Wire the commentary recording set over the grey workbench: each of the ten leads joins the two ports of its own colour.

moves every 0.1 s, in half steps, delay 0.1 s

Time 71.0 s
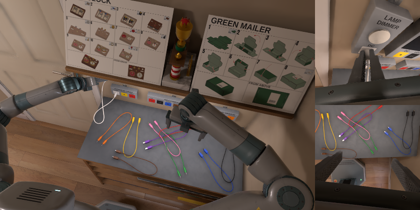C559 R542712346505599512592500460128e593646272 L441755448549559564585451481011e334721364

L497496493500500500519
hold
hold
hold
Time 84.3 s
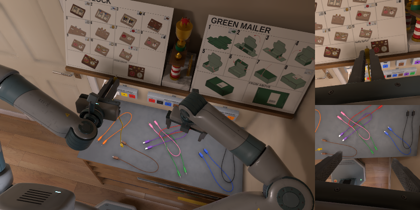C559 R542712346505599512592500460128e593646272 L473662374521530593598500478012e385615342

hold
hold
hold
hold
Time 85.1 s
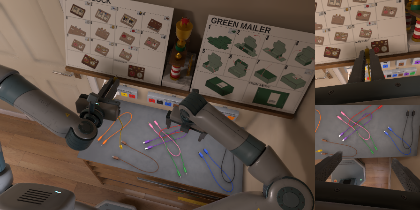C559 R542712346505599512592500460128e593646272 L473662374521530593598500478012e385615342

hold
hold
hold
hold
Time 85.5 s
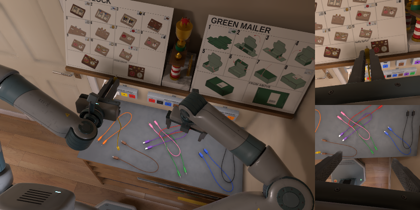C559 R542712346505599512592500460128e593646272 L473662374521530593598500478012e385615342

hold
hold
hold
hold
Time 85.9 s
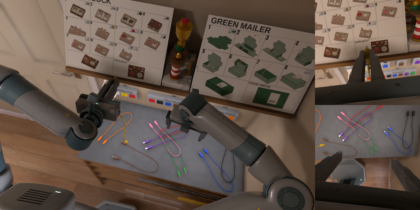C559 R542712346505599512592500460128e593646272 L473662374521530593598500478012e385615342

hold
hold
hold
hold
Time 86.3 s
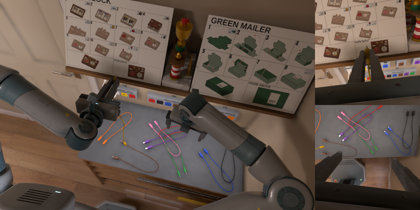C559 R542712346505599512592500460128e593646272 L473662374521530593598500478012e385615342

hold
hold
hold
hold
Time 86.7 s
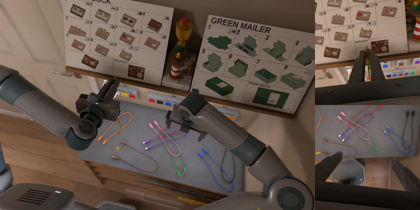C559 R542712346505599512592500460128e593646272 L473662374521530593598500478012e385615342

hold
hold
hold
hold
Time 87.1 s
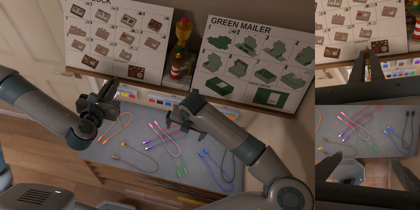C559 R542712346505599512592500460128e593646272 L473662374521530593598500478012e385615342

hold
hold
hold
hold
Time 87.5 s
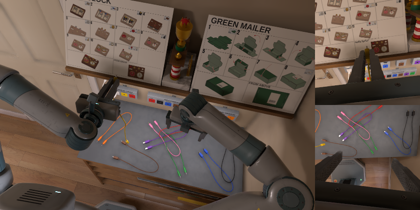C559 R542712346505599512592500460128e593646272 L473662374521530593598500478012e385615342

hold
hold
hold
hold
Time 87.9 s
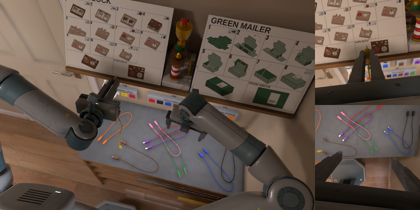C559 R542712346505599512592500460128e593646272 L473662374521530593598500478012e385615342

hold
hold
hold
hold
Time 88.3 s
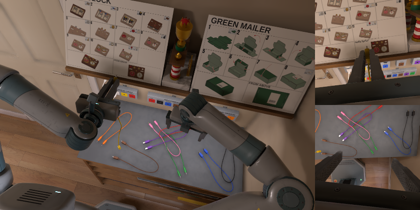C559 R542712346505599512592500460128e593646272 L473662374521530593598500478012e385615342

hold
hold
L498502499
L500506500
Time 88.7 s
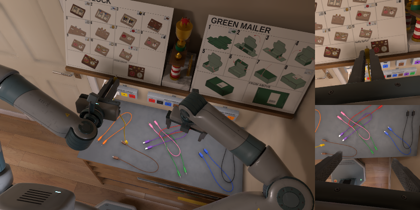C559 R542712346505599512592500460128e593646272 L473662374521530593598500478012e385615342

L503510502
L504516505
L505536511
L503558517
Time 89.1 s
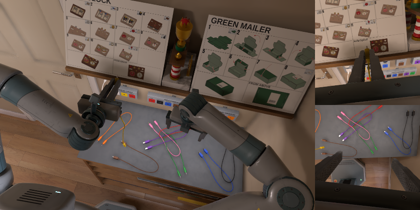C559 R542712346505599512592500460128e593646272 L474666375521530593598500478012e387616344

L498578521500502500500e526536537
L489588519e522540539
L479594513497502501500e517542540
L468596508e513548542
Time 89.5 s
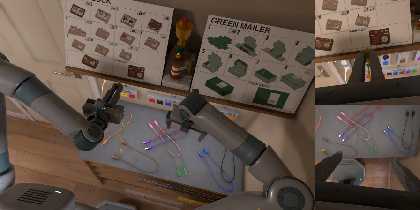C559 R542712346505599512592500460128e593646272 L474680379522530593597500477012e391623350

L459598504492500502500e504550541
L453602502489498502500e497554544
L448606506483498503500e483558547
L444610511481500504500e468564548
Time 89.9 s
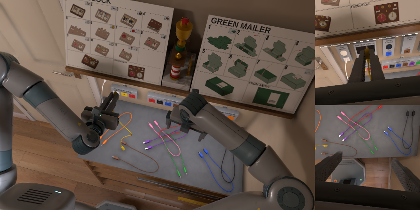C559 R542712346505599512592500460128e593646272 L467698380521536591597500478012e391631358

L443614517475500505500e450570549
L442620521471500507500e437574547
L445624528466500508500e428578543
L450626531463500509500e424580538
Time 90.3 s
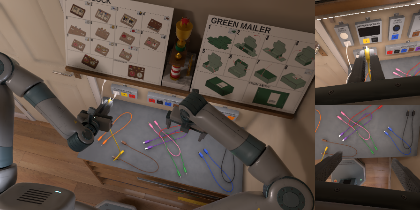C559 R542712346505599512592500460128e593646272 L457719384519551584597500477012e381644366

L461628534463500509500e431580535
L471628536464500507500e444580530
L482628538467500507500e459580528
L492626545469500506500e473580525
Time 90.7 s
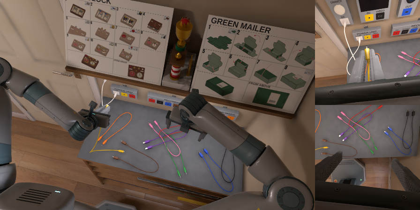C559 R542712346505599512592500460128e593646272 L452745392516571569598500478012e371657372

L502624552475500505500e491580525
L509620559481500504500e503580524
L516614566486502503500e512578522
L521608572e517580521
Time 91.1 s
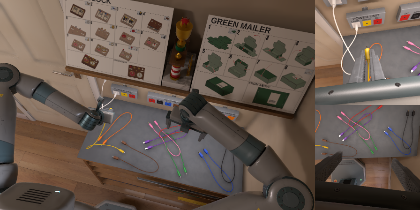C559 R542712346505599512592500460128e593646272 L453764401514579560598500478012e371671376

L523600580497502501500e524576518
L524592586e530574516
L524576593e533566512
L522564592501500498500e535556509
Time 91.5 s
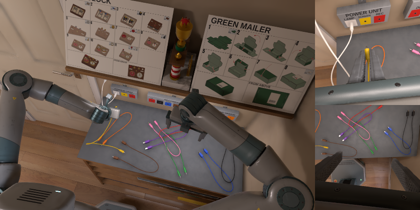C559 R542712346505599512592500460128e593646272 L457781416513580559597500477012e375684379

L521548587
L520534578
L517520564
L512508551
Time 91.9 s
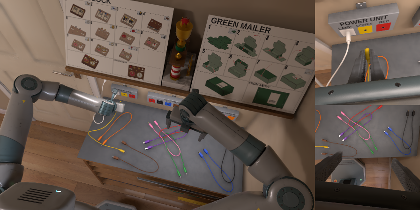C559 R542712346505599512592500460128e593646272 L461789430514580559597500478012e380690380

L507502536
L504498522
L502496511
hold
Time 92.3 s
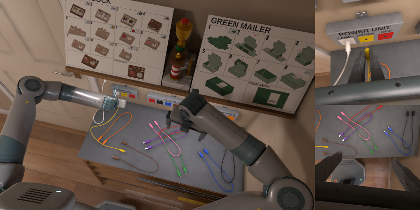C559 R542712346505599512592500460128e593646272 L462790436514580559597500477012e382692380

hold
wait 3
L498498499503500499500
L499498502506500499500e512500501
L501500506e512504501
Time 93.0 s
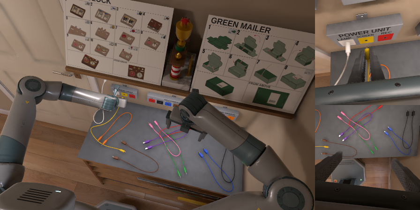C559 R542712346505599512592500460128e593646272 L463790436514579560597500477012e382692380

L502498511
L501498513
L502498516
L501498517
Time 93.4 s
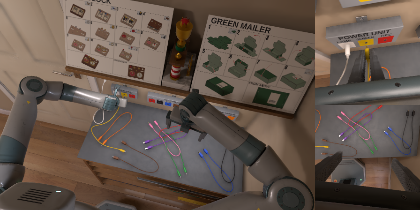C559 R542712346505599512592500460128e593646272 L463790438514578561597500477012e383692380

L502498518
L503498517503500499500
L503498517
L504498519
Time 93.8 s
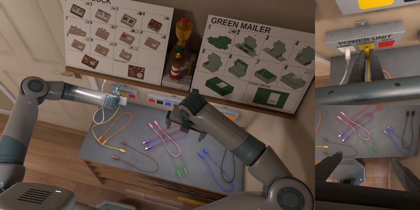C559 R542712346505599512592500460128e593646272 L464790441514578561597500477012e384693380

L503498524506500499500
L502498526
L502498523
L503498524
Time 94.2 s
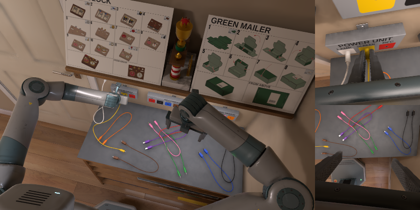C559 R542712345505599512592500460128e593646272 L464790442514578561597500477012e385694380

hold
hold
hold
L500498514504500498500
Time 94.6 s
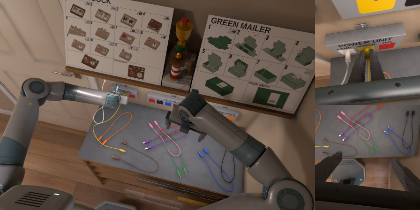C559 R542712345505599512592500460128e593646273 L464790442513578561597501478012e386694380

L498498506e500498500
L496498499503500499500
L496498495
hold
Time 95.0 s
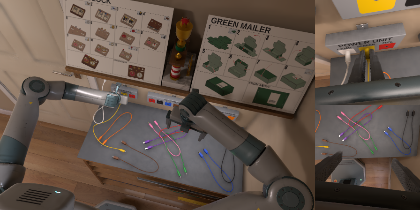C559 R543712346505599512592500460128e593646273 L464790442513578561597501478012e385693380

L496498495501500498500
hold
hold
hold
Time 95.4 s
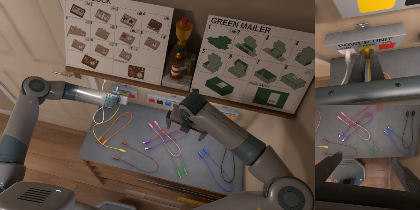C559 R542712346505599512592500460128e593646272 L464790442514578562597500478012e385693380

L498498496500500500518
hold
L498496496
hold
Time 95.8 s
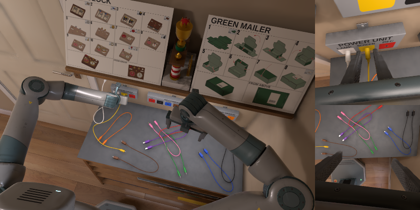C559 R542712346505599512592500460128e593646272 L464790442514578562597500478030e384693380

L498496496
L495482482
L490464464
L487450448500506500500
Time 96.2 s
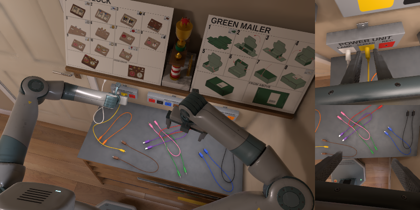C559 R542712346505599512592500460128e593646272 L463786438514578562597500477030e383691380

L485452439501512498500e462462496
L487464433502522497500e448470494
L490476428501532496500e442478493
L492486425502540494500e429492491
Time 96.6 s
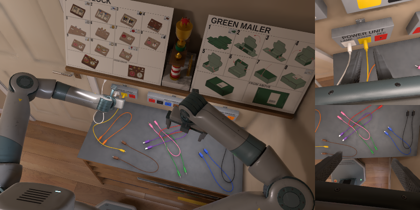C559 R542712346505599512592500460128e593646272 L462781428522577560594499467030e374685379

L492490422502544494500e426494489
L491496420503544492500e431504488
L494500419503544492500e434508487
L495502417503544492500
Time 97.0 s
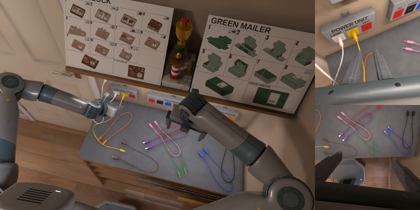C559 R542712346505599512592500460128e593646272 L461780415540574553582496443030e361685377

L495504417502546494500
L495506417503546495500
L497508418504546493500
L497510418503544492500
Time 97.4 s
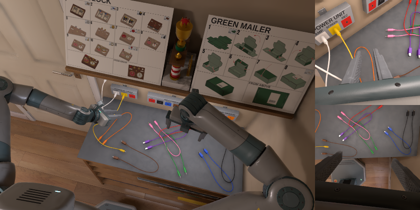C559 R542712346505599512592500460128e593646272 L460781399558571540561495421030e351687374

L497512418503544492500e458512487
L497514418503544492500
L496518416503546492500
L497524418502546494500
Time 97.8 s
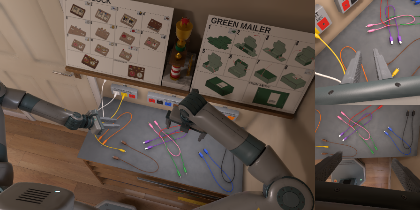C559 R542712346505599512592500460128e593646272 L460784387568568526540495409030e343691371

L497526418503546495500
L499530422503544495500
L498534424503544492500
L499542430503544492500
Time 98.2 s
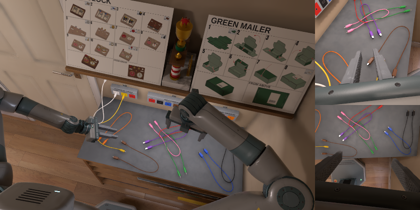C559 R542712346505599512592500460128e593646272 L460789373575566508514496401030e341694371

L501546438503546492500
L505554450504546493500
L505558465503544495500
L505562482503542495500
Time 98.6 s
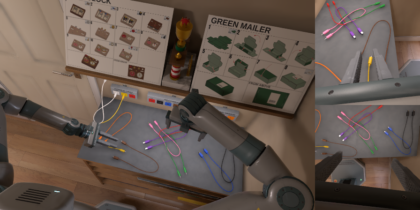C559 R542712346505599512592500460128e593646272 L461798364577562488486498401030e344701372

L507556497502538494500
L506544506501532496500
L503528507502522497500
L499514504
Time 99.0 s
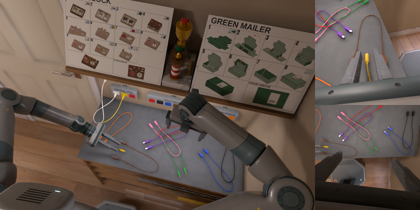C559 R542712346505599512592500460128e593646272 L462807364575560472465500406030e351706374

hold
hold
L498498499500500500500
hold
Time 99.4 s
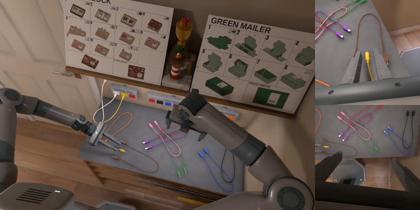C559 R542712346505599512592500460128e593646272 L462808364575560472465500406030e352706374

L500498500
L501500498
L511512498
L521524495
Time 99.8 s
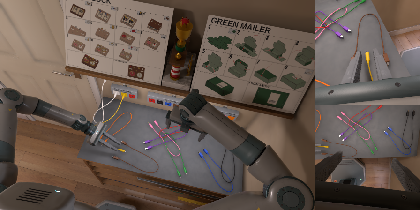C559 R542712346505599512592500460128e593646272 L462808364575560472465500406030e353707374

L525536495
L525538495
L517538497
L509534497
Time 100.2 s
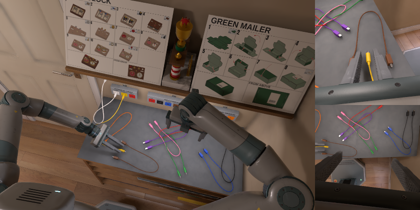C559 R542712346505599512592500460128e593646272 L467815364575560472465500406030e357713375

L502526497
L501518498
hold
hold
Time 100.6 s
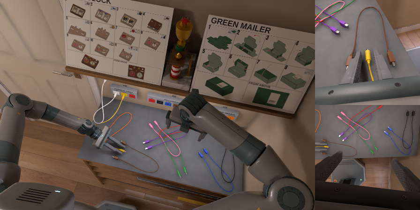C559 R542712346505599512592500460128e593646272 L467819364575560472465500406029e358717374

L498500499
L498500499500500500471
hold
hold
hold
